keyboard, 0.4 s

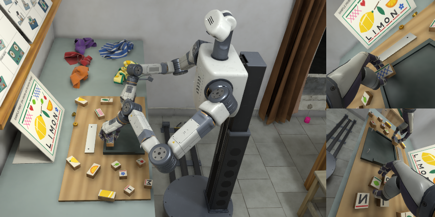R -100 1172 1522, 0 100 0, -26 0 -97, 51, tips 15 14 124, 24 80 125, 6 80 125, -10 40 66, -22 39 60. L -179 1146 1235, 0 100 0, 100 0 7, 31, tips 16 -24 124, 24 -70 126, 6 -70 125, -11 -43 56, -22 -42 51. Base. Camera 2029, 4 61 79, 100 -7 0

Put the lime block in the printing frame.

R> f17 j1 x21 thumb 0 12 -1 index 0 -8 0 middle 0 -8 -1 ring 0 0 -1 L> a2 f15 x15 thumb 0 2 0
